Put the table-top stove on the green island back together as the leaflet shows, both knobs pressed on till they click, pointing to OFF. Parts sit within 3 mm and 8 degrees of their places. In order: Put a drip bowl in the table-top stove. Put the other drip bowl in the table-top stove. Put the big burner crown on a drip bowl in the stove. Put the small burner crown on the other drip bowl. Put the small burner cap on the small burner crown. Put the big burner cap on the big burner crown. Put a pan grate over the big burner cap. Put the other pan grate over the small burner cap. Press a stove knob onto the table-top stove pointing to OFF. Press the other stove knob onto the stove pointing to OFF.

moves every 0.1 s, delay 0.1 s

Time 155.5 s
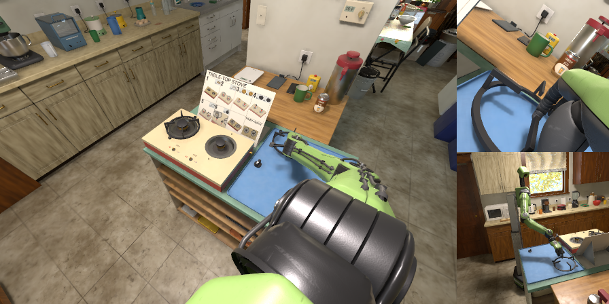C549 R576677408509596525544474586034t517513624i514579625m506545563r489543556e580602311 E455550

R495489500500517501500t500526495
R495488499500518501500
R495488497499518501500
R495487497499518500500
R494485496499517501500
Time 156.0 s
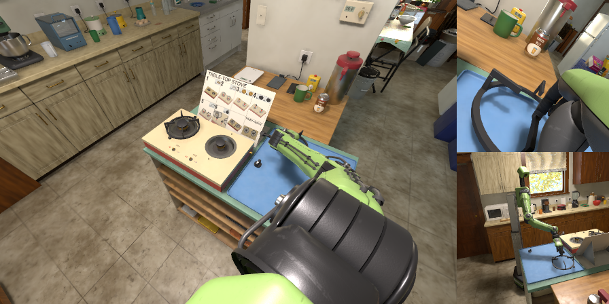C549 R573673408513597519571477567034t516513624i514579625m506545563r489543556e572606315 E455550

R495484495499517501500
R496483494498517500500t499526496i504475495
R496482493498518500500
R496481493498518501500
R498480493498518500500
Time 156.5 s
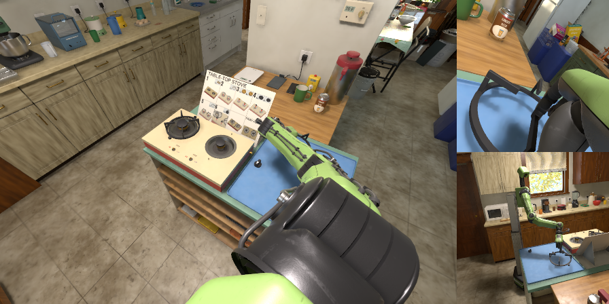C549 R570666405516598511589481541035t513512624i515579626m506545563r489543556e564606320 E455550

R500479493498517500500t503526495
R501477493499517500500
R503475492499518500500
R506475492499518499500
R509474492499517499500
